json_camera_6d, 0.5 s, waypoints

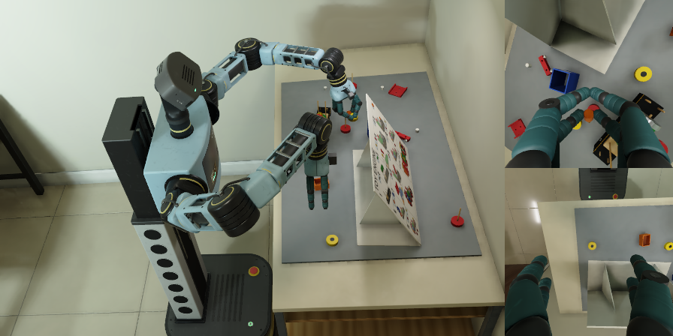R 181 51 1494, 12 68 72, 6 -73 68, 112, tips 19 -66 131, 19 66 131, -19 66 131, -19 -66 131. L 348 -193 1905, 40 74 55, -88 48 -2, 0, tips 19 8 130, 19 -5 131, -19 -14 131, -19 14 131. Base. Camera 2213, -13 -68 -72
{"right": {"position": [0.181, 0.051, 1.494], "rotation": [-0.991, 0.042, 0.128, 0.057, -0.732, 0.679], "gripper": 0.112, "thumb": [0.019, -0.066, 0.131], "index": [0.019, 0.066, 0.131], "middle": [-0.019, 0.066, 0.131], "ring": [-0.019, -0.066, 0.131]}, "left": {"position": [0.348, -0.193, 1.905], "rotation": [0.278, 0.472, -0.837, -0.875, 0.483, -0.018], "gripper": 0.000, "thumb": [0.019, 0.008, 0.130], "index": [0.019, -0.005, 0.131], "middle": [-0.019, -0.014, 0.131], "ring": [-0.019, 0.014, 0.131]}, "base": [0.000, 0.000, 0.000]}

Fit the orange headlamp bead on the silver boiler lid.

{"right": {"position": [0.181, 0.051, 1.494], "rotation": [-0.991, 0.042, 0.129, 0.057, -0.733, 0.678], "gripper": 0.112, "thumb": [0.019, -0.066, 0.131], "index": [0.019, 0.066, 0.131], "middle": [-0.019, 0.066, 0.131], "ring": [-0.019, -0.066, 0.131]}, "left": {"position": [0.237, -0.132, 1.907], "rotation": [-0.067, 0.888, -0.456, -0.966, 0.057, 0.253], "gripper": 0.001, "thumb": [0.019, 0.005, 0.130], "index": [0.019, -0.001, 0.129], "middle": [-0.019, -0.009, 0.129], "ring": [-0.019, 0.008, 0.129]}, "base": [0.000, 0.000, 0.000]}
